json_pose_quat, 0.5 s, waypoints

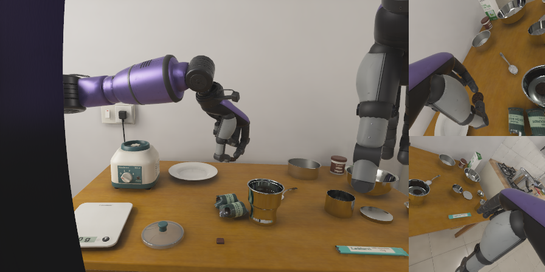R 612 -159 314, 0 0 -100, 100 0 0, 168, tips 26 -19 216, 37 182 218, 7 183 219, -22 184 213, -49 181 180. L 818 316 146, 0 2 -100, -100 -7 0, 16, tips 29 -52 196, 30 -110 198, 11 -79 110, -18 -75 98, -39 -74 89. Camera 138 -232 439, 68 69 -23, 72 -70 3
{"right": {"position": [0.612, -0.159, 0.314], "rotation": [0.001, 0.707, 0.707, -0.001], "gripper": 0.168, "thumb": [0.026, -0.019, 0.216], "index": [0.037, 0.182, 0.218], "middle": [0.007, 0.183, 0.219], "ring": [-0.022, 0.184, 0.213], "little": [-0.049, 0.181, 0.180]}, "left": {"position": [0.818, 0.316, 0.146], "rotation": [0.006, -0.731, 0.682, 0.004], "gripper": 0.016, "thumb": [0.029, -0.052, 0.196], "index": [0.030, -0.110, 0.198], "middle": [0.011, -0.079, 0.110], "ring": [-0.018, -0.075, 0.098], "little": [-0.039, -0.074, 0.089]}}

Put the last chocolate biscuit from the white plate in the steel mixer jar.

{"right": {"rotation": [0.000, 0.707, 0.707, 0.000], "thumb": [0.026, -0.018, 0.216]}, "left": {"position": [0.792, 0.200, 0.145], "rotation": [-0.003, -0.661, 0.750, 0.003], "gripper": 0.001, "thumb": [0.030, -0.060, 0.194], "index": [0.031, -0.103, 0.195], "little": [-0.038, -0.074, 0.089]}}
